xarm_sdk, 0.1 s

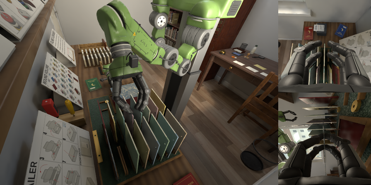R 493 15 112, -2 100 -4, -1 -4 -100, 0, tips 18 -7 145, 18 4 146, -18 5 146, -18 -7 146. L 555 486 413, 0 61 -79, 100 -1 0, 14, tips 18 15 147, 18 -15 147, -18 -15 146, -18 15 146. Base. Camera 655 717 695, -33 -67 -66, -91 40 5
right.set_servo_cartesian([492.8, 14.8, 111.7, -92.5, 0.4, 0.9])
right.set_gripper_position(0)
right.move_thumb(18.4, -6.9, 145.4)
right.move_index(18.4, 4.5, 146.0)
right.move_middle(-18.4, 4.7, 146.0)
right.move_ring(-18.4, -6.7, 145.7)
left.set_servo_cartesian([555.2, 485.7, 412.8, -179.9, -37.8, 89.6])
left.set_gripper_position(92)
left.move_thumb(18.4, 14.6, 146.6)
left.move_index(18.4, -15.0, 146.8)
left.move_middle(-18.4, -15.0, 146.3)
left.move_ring(-18.4, 14.9, 146.2)
base.move(0.0, 0.0, 0.0)

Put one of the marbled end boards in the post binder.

right.set_servo_cartesian([492.6, 15.1, 99.2, -95.7, 0.3, 0.9])
right.move_thumb(18.4, 15.5, 131.6)
right.move_index(18.4, -29.1, 122.4)
right.move_middle(-18.4, -29.8, 122.5)
right.move_ring(-18.4, 27.1, 122.9)
left.set_servo_cartesian([555.2, 485.4, 413.0, -179.9, -37.8, 89.7])
left.set_gripper_position(91)
left.move_index(18.4, -15.4, 147.0)
left.move_middle(-18.4, -15.2, 146.3)
left.move_ring(-18.4, 15.0, 146.2)
